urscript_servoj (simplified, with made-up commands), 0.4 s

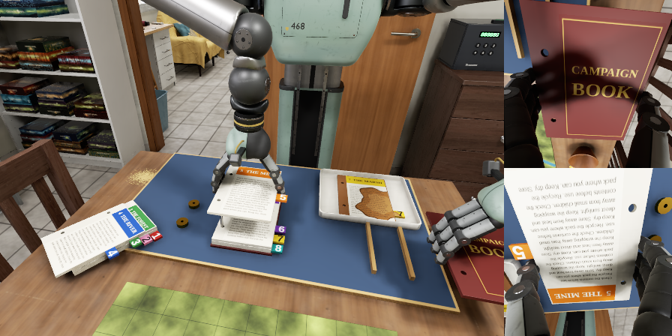R joints 101 28 -115 110 -70 2 -98, 476 -130 109, 0 -3 -100, -3 -100 3, 126, tips 0 -76 144, 23 68 146, 0 68 146, -23 68 147. L joints 103 36 -123 78 -66 17 41, 615 294 119, 0 -4 -100, 4 100 -4, 126, tips 0 79 144, 23 -72 146, 0 -71 146, -23 -72 146. Torso joints 720. Base. Camera 1013 -24 506, -83 -15 -54, -17 99 -1
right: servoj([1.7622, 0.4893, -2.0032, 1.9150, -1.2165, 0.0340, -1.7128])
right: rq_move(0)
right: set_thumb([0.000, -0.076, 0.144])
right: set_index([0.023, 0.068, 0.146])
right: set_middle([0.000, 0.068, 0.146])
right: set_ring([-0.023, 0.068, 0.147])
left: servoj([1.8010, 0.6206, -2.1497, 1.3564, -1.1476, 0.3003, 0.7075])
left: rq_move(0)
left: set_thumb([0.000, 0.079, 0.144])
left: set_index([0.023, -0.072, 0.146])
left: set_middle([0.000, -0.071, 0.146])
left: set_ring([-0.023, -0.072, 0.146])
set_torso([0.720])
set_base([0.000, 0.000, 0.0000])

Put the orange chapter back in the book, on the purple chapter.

right: servoj([1.7349, 0.4824, -2.0095, 1.9036, -1.1979, 0.0125, -1.7158])
right: rq_move(30)
right: set_thumb([0.000, -0.061, 0.149])
right: set_index([0.023, 0.060, 0.148])
right: set_middle([0.000, 0.060, 0.148])
right: set_ring([-0.023, 0.061, 0.149])
left: servoj([1.8017, 0.6221, -2.1494, 1.3579, -1.1476, 0.3002, 0.7074])
left: rq_move(18)
left: set_thumb([0.000, 0.058, 0.150])
left: set_index([0.023, -0.063, 0.149])
left: set_middle([0.000, -0.060, 0.149])
left: set_ring([-0.023, -0.062, 0.149])
set_base([0.000, 0.000, 0.0002])
